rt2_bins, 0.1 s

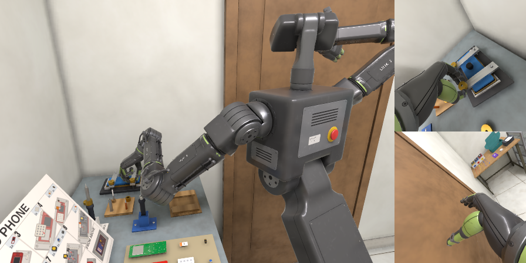R 216 -384 585, 82 -55 -14, -57 -80 -20, 96, tips 15 -12 123, 21 106 124, 4 106 125, -13 107 122, -28 104 102. L 497 434 60, -1 1 -100, -43 -90 0, 19, tips 15 -30 124, 23 -65 125, 6 -64 125, -10 -40 59, -21 -40 53. Base. Camera -447 625 578, 83 -46 -32, -49 -87 -2

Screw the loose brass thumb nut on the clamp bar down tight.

0 128 128 128 128 128 128 0 128 128 128 128 128 128 128 128 128 128 128 128 128 128 128 128 128 127 128 128 90 246 128 128 128 128 128 128 128 129 127 128 127 127 128 128 128 128 128 128
